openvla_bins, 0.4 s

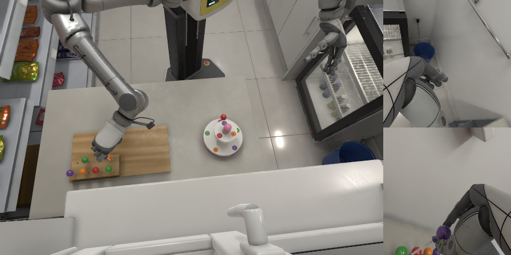R -310 98 755, -51 54 67, -35 58 -73, 11, tips 15 30 134, 17 67 135, 7 48 68, -11 46 60. L 449 -217 747, -37 86 37, -89 -20 -41, 104, tips 9 10 133, 25 -112 135, 6 -113 135, -11 -113 131. Base. Camera 950, 2 -36 -93

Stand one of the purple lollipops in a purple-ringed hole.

203 129 128 128 126 129 0 127 128 128 128 128 128 128 128 128 128 128 128 128 128 128 128 128 128 255 128 128 128 128 128 128 128 128 128 128 128 128 128 128 128
